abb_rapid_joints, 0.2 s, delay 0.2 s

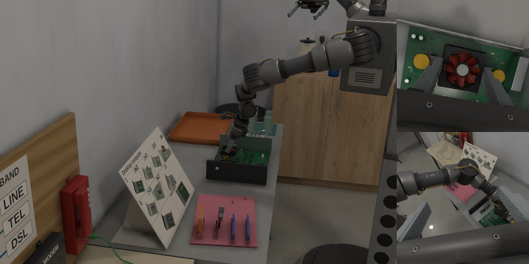R joints 123 30 -67 142 -51 -2 -27, 331 25 668, 26 83 -50, 95 -30 -1, 110. L joints 70 10 -110 71 -56 -31 -17, 591 125 73, 35 9 -93, 23 -97 -1, 63. Torso joints 860. Base. Camera -127 1975 893, 40 -85 -35, -90 -43 1
T_ROB_R: MoveAbsJ [123.4,30.2,-67.1,141.9,-51.4,-2.0,-26.9], vmax, fine, tool0;
T_ROB_R: g_MoveTo 110.0;
T_ROB_L: MoveAbsJ [70.2,9.8,-110.2,70.8,-55.6,-31.5,-17.3], vmax, fine, tool0;
T_ROB_L: g_MoveTo 62.7;
Set_torso [860.0];
Set_base [0.0,0.0,0.0];

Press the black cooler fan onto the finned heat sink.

T_ROB_R: MoveAbsJ [123.4,30.2,-67.1,141.9,-51.4,-2.1,-26.9], vmax, fine, tool0;
T_ROB_L: g_MoveTo 73.7;
Set_base [0.1,0.0,0.0];
